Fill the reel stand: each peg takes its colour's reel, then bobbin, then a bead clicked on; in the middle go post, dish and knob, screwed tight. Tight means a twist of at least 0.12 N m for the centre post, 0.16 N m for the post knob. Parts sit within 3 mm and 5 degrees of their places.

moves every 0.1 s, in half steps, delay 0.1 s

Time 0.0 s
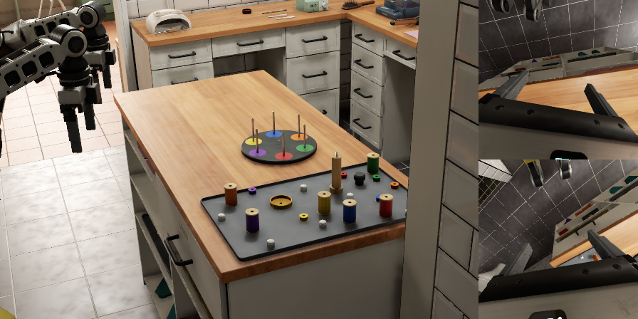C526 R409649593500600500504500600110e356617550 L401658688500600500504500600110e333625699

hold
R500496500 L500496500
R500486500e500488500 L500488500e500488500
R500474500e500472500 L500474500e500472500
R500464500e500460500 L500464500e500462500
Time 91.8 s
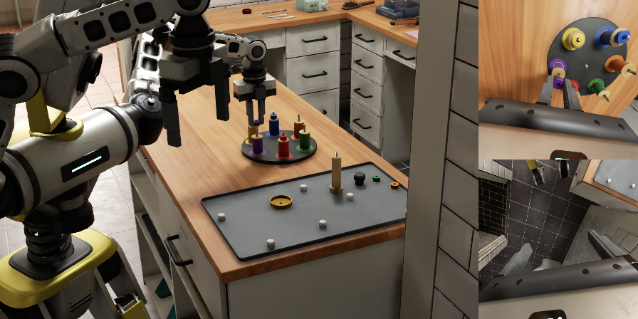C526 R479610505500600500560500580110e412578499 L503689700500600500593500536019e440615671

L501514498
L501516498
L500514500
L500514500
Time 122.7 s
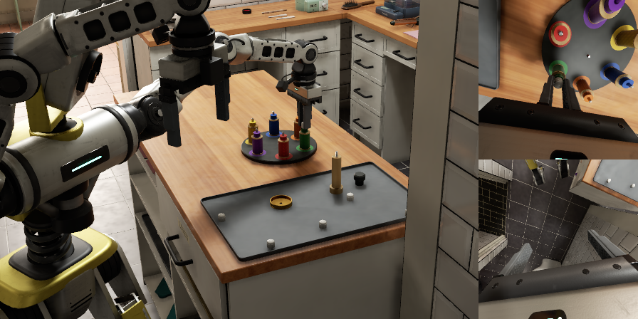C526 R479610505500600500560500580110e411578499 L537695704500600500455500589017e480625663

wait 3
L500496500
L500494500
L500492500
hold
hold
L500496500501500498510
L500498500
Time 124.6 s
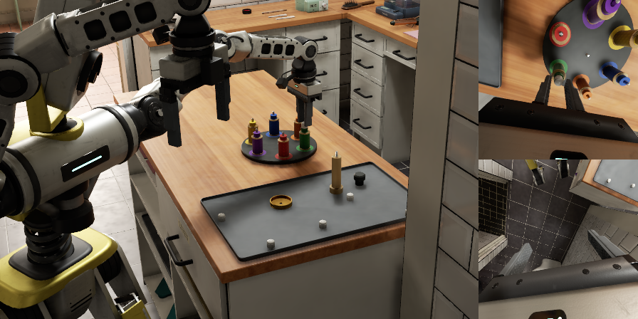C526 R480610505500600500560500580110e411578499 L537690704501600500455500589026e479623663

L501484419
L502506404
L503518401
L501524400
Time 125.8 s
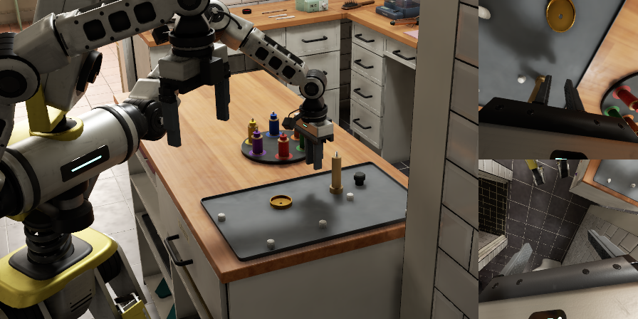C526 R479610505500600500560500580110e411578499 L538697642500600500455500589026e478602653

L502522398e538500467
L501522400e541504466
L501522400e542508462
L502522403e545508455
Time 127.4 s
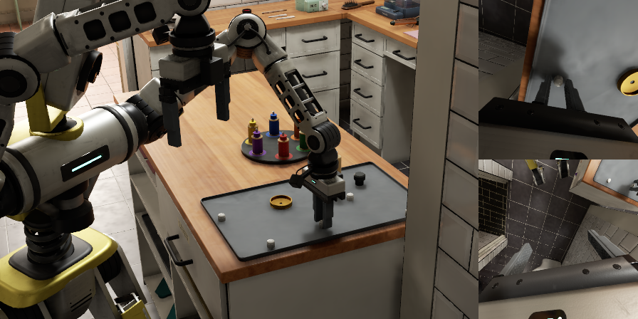C526 R479610505500600500560500580110e411578499 L539712598500600500455500589026e499607632

L500504500
hold
L500500500500500500473
hold
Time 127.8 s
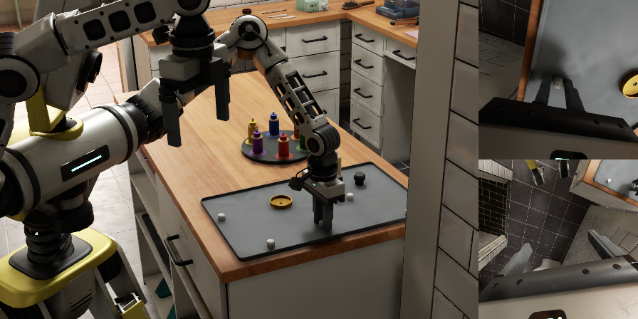C526 R479610505500600500560500580110e411578499 L539713598500600500455500589026e500608632

hold
hold
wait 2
L491492531
L480484563e463486546
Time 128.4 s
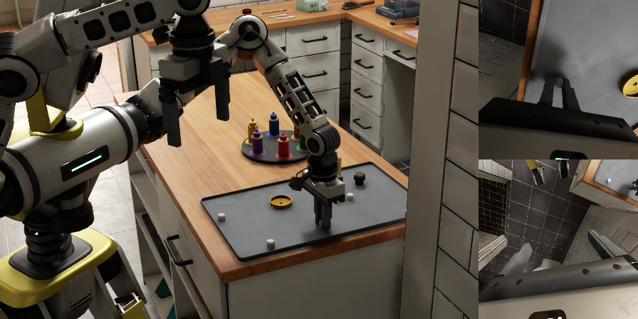C526 R479610505500600500560500580110e411578499 L539713599500600500455500589016e500608632

L473478584e450480554
L469476595e442478553
L467476599e440476546
L466476601e439474537
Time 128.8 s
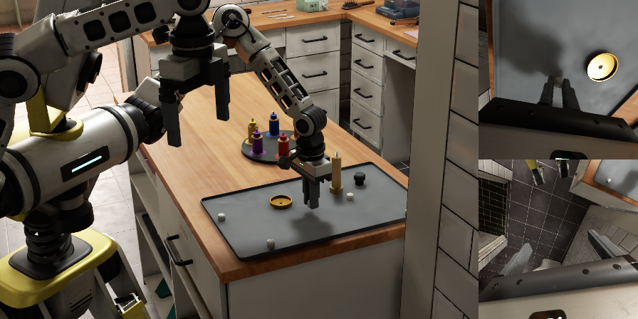C526 R479610505500600501560500580110e412578499 L533708618501600499455501589016e489604644

L466476601e441476531
L468476601e443480528
L469474599
L469474599
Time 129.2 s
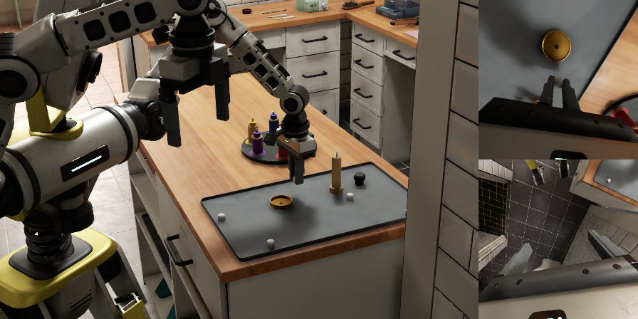C526 R479610505500600500560500580110e411578499 L526703640501600499455501589016e476599651

L468476601
L469476599
L467476599
L467476599
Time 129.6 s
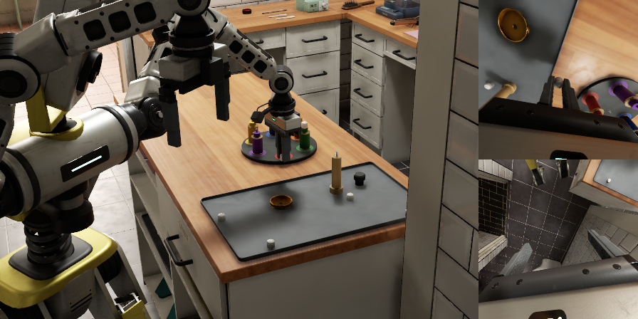C526 R479610505500600500560500580110e411578499 L519697662501600499455501589016e463597657

L469476599
L469474599e472508513
L467474599
L468476597
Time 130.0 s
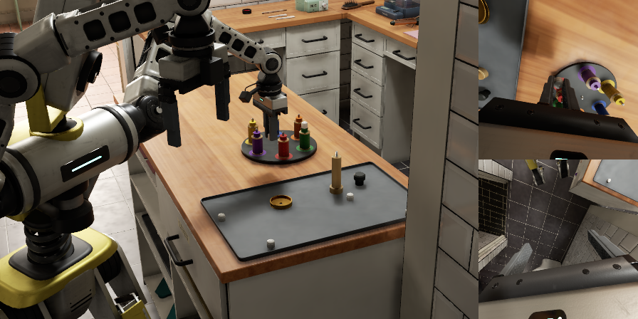C526 R479610505500600500560500580110e411578499 L512692684500600500455501589016e455599661

L470476598
L469478599
L469480599
L469488593
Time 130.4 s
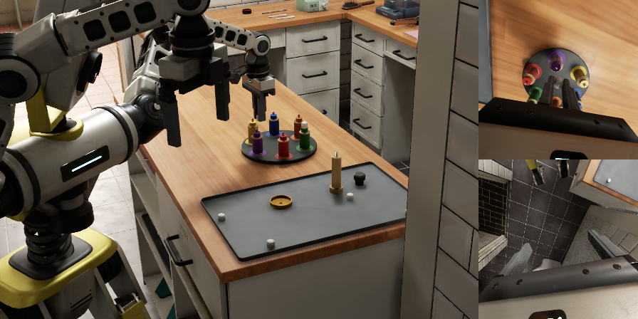C526 R479610505500600500560500580110e411578499 L505687706501600499455501589016e451605666

L478508569
L488526543
L495522519
hold
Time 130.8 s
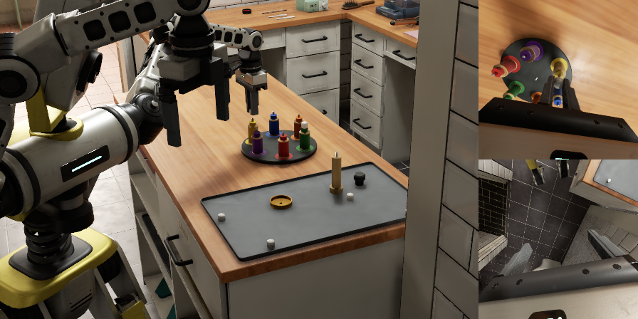C526 R479610505500600500560500580110e411578499 L501689719500600499455501589016e452613669

hold
hold
L500506500
L500514500
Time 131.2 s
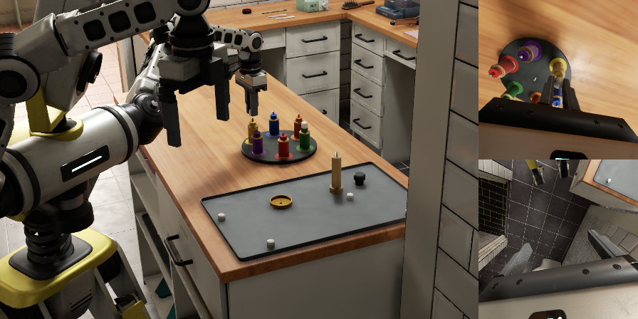C526 R479610505500600500560500580110e411578499 L500689719500600500455500589016e452614670

L501516498e509500499
L501512498e509500499
L500510500
L500512500
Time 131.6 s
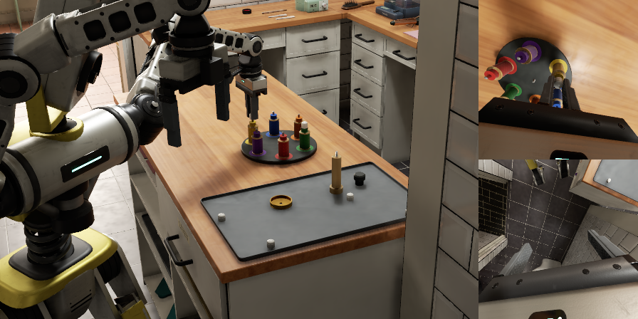C526 R479610505500600500560500580110e412578499 L500693719500600500455500589016e453614670

L500522500
L500532500
L500536500
L500542500
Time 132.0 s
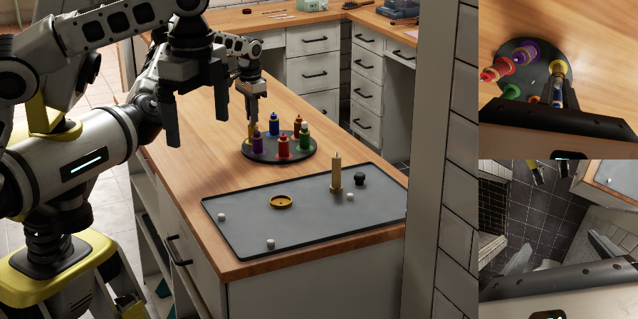C526 R479610504500600501560500580110e412578499 L500695719502600501454500589016e453616670

L500538500
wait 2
L500516500
L500496500
L500492500
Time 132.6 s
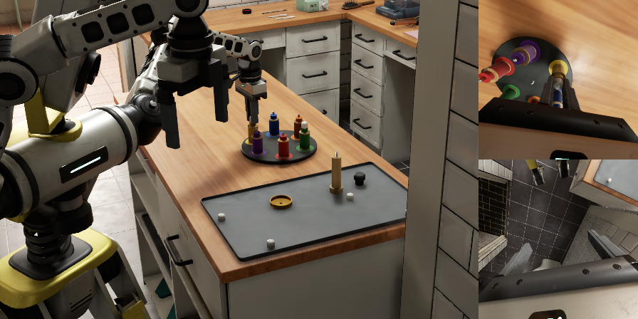C526 R479610504500600501560500580110e411578499 L500695719501600500455500589016e453616670

hold
hold
hold
L500494500500498500511
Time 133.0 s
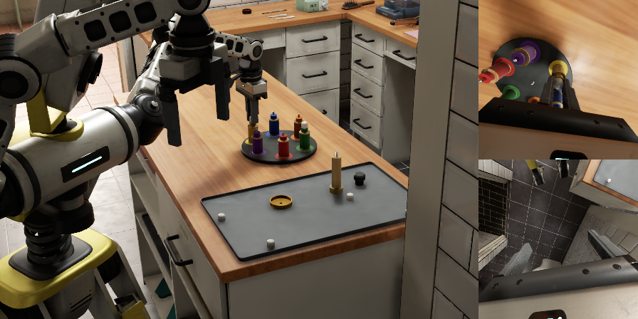C526 R480610505500600500560500580110e412578500 L500695719500600500455500589016e453616670

L500498500
hold
hold
hold
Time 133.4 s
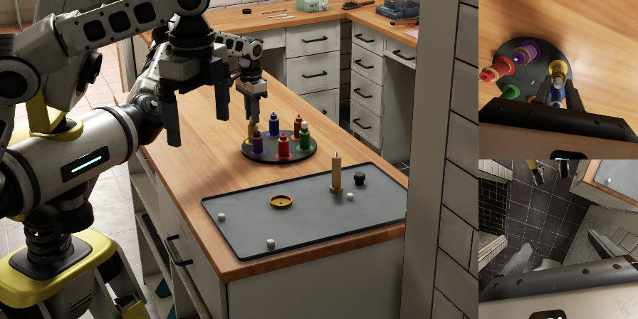C526 R479610505500600500560500580110e412578499 L500695719500600500454500589027e453616670

hold
hold
L500502500
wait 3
L500468500
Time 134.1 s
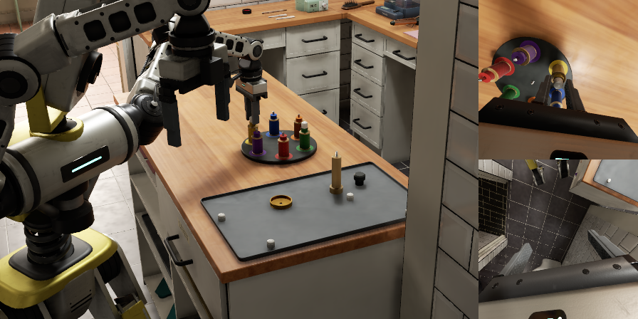C526 R479610505500600500560500580110e412578499 L500695719500600500454500589027e453616670

L500440494500502500500
L501450464500512500500
L504478427500520500500e474446479
L507500408500526500500e473446475
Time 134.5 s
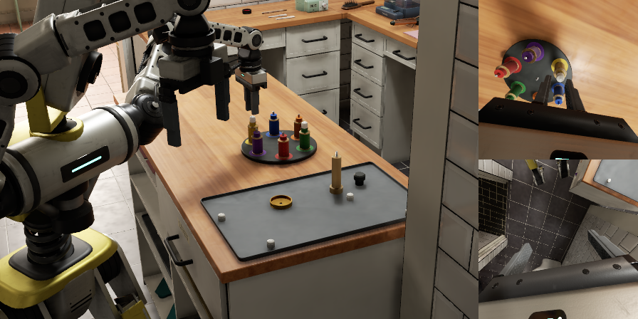C526 R479610505500600500560500580110e412578499 L501687716500600500458500591027e450610668

L506512400500528500500
L506516398500528500500
L506518398500528500500
L505518397497530501500
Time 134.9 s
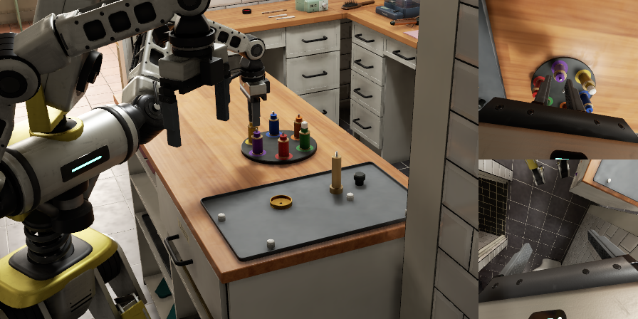C526 R479610505500600500560500580110e412578499 L502688695500600501477499597027e445600663

L505518397497530501500
L506516398498528499500
L506516398498528499500
L505518397500528500500e523482483
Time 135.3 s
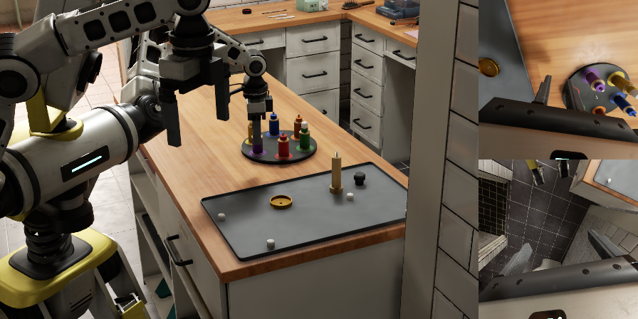C526 R479610505500600500560500580110e411578499 L503692669500600500502500600027e445595659

L505518397499528502500e532484484
L506518398499528502500e535492487
L506518400498528499500e538496489
L506516400498528499500
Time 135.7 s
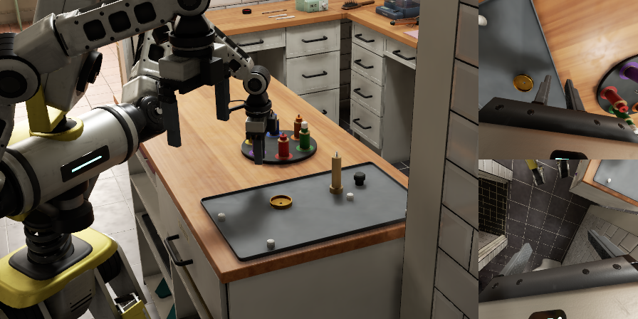C526 R479610505500600500560500580110e411578499 L504696649500600501521499598027e451593657

L506516398498528499500
L506518398500528500500
L506518398500528500500
L506516398498530499500
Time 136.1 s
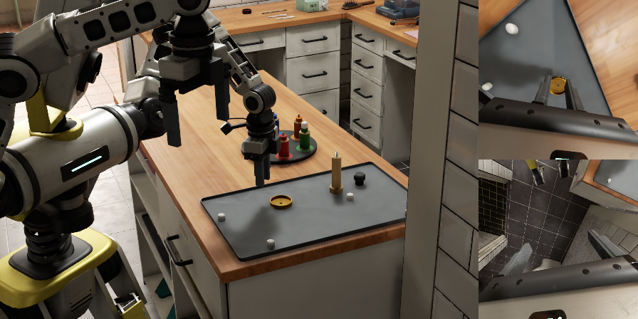C526 R479610505500600500560500580110e411578499 L505699627500600501542499591027e463593654

L506516398498530499500
L505518397500528500500e580540481
L506518400500528500500e582548475
L506516404498528499500e577552471
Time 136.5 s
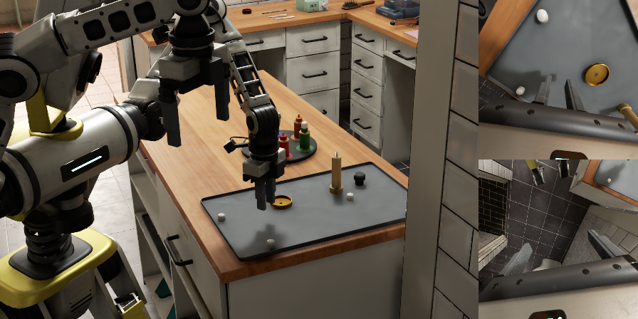C526 R479610505500600500560500580110e411578499 L506704601500600501563499578027e484603649

L507512408498524499500e571542458
L506510421498520499500e558522449
L506510438498518499500
L503506463498512499500
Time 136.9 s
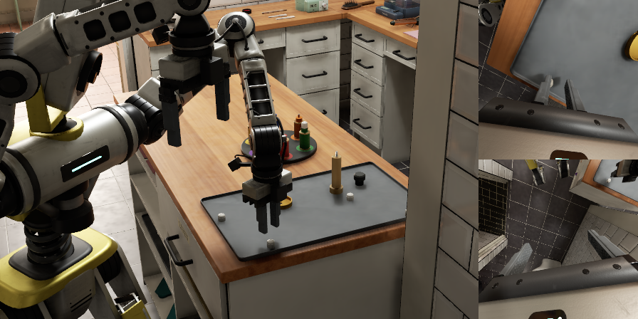C526 R479610505500600500560500580110e411578499 L507706584500600501574499567027e495609641

L501500485
hold
hold
L500514500
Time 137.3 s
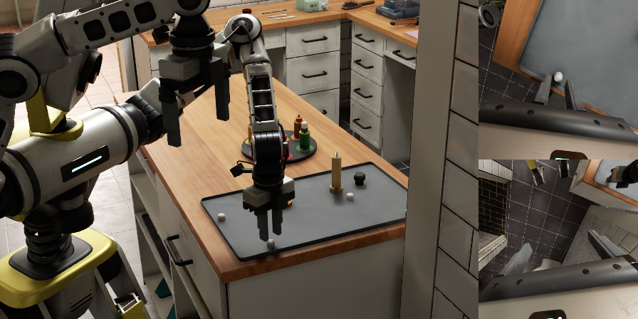C526 R479610505500600500560500580110e411578499 L508707580500600500578499563027e498608636

L500528500
L499530502
L499524502
L500512500
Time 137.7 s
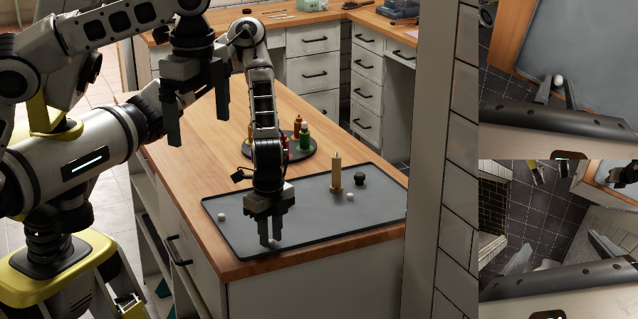C526 R479610505500600500560500580110e412578499 L508711580500600500578500563027e500610634

hold
hold
L502500501499500502473
hold
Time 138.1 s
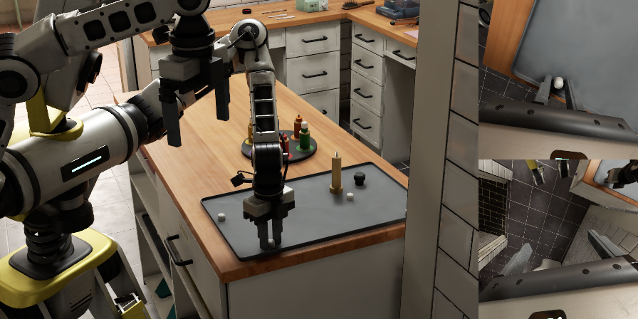C526 R479610505500600500560500580110e412578499 L508713580500600500578500563027e501611633

L500500500500500500500
hold
hold
hold
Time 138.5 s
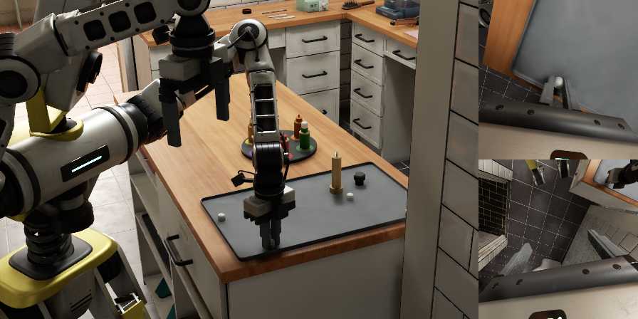C526 R479610505500600500560500580110e412578499 L508713580500600500578500563016e501611634

L505494532
L508486563e458502565
L508482582e444486564
L509482591e436468551
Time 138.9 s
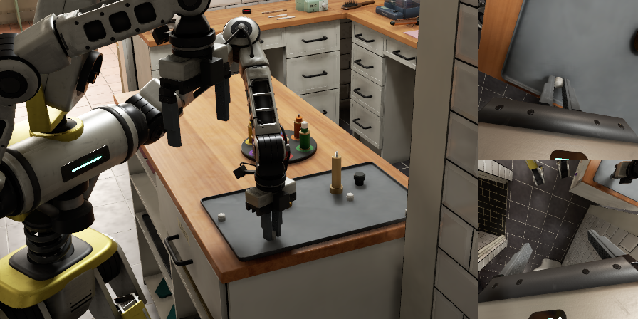C526 R479610505500600500560500580110e412578499 L509711589500600499578501563016e496611641

L511480596e432458539
L511478600e433454526
L513478603
L513478601
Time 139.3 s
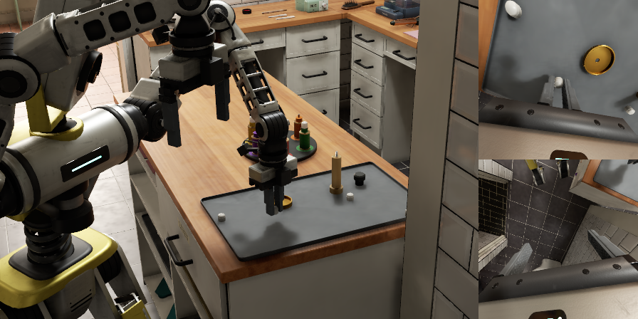C526 R479610505500600500560500580110e411578499 L512706612500600499578501563016e478601652

L511478600
L511478600
L511480600
L511480600
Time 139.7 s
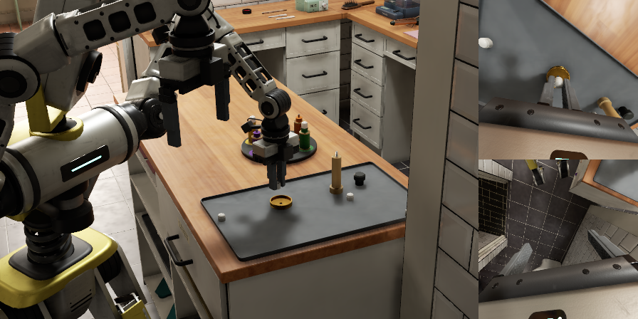C526 R479610505500600500560500580110e411578499 L514702632500600499577501563016e468598656

L511478600
L512478599
L512480599
L511480600e485510511
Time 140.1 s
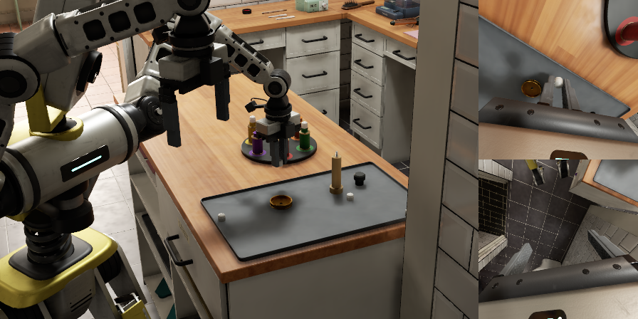C526 R479610505500600500560500580110e411578499 L517697654500600499578501563016e459600660

L511478600
L512478599
L513480597
L512480594
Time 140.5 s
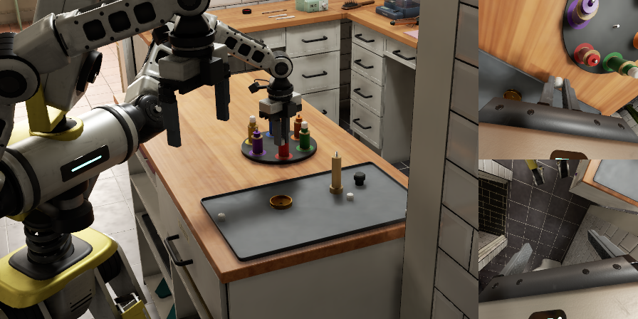C526 R479610505500600500560500580110e411578499 L519692676500600499578501563016e457603664

L509484578
L507488556
L503494531
L502498511
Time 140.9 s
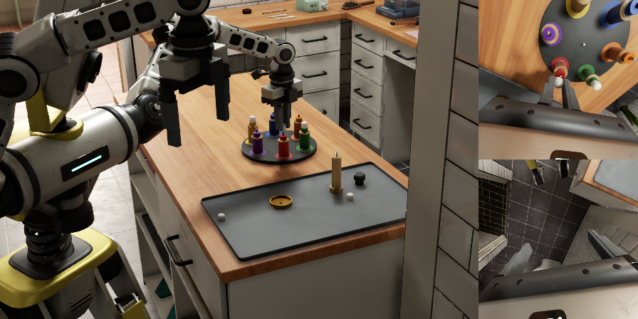C526 R479610505500600500560500580110e411578499 L521689691500600499578501563016e458609666

hold
hold
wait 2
L500506500
L500514500
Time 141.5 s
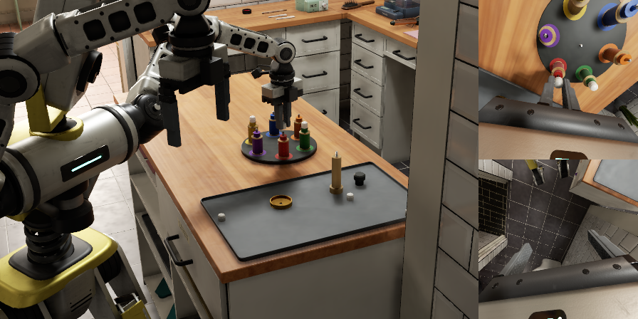C526 R479610505500600500560500580110e411578499 L521689692500600500578500563016e459609666

L500516500
L500512500
L500510500
L500514500
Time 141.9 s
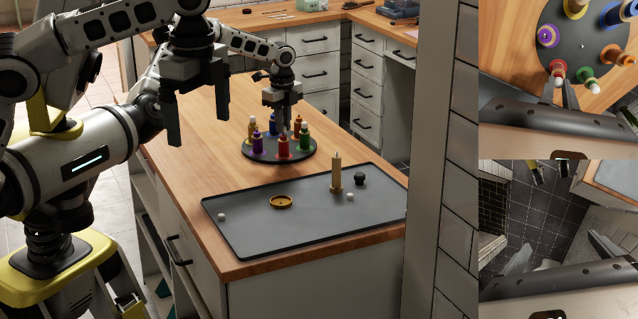C526 R479610505500600500560500580110e411578499 L521692692500600500578500563016e459610667

L500524500
L500532500
L500534500e511508500
L500540500
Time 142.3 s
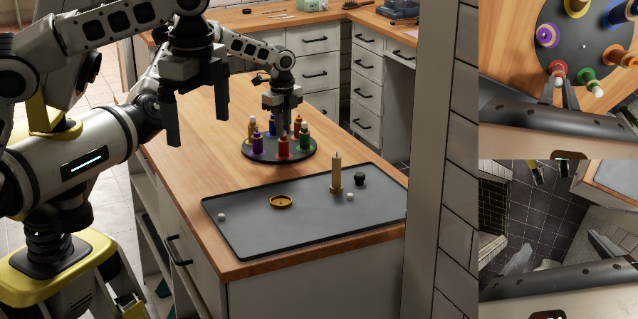C526 R479610505500600501560500580110e411578499 L521695692501600500578499563016e460612667

L500540500
hold
hold
hold
L500514500
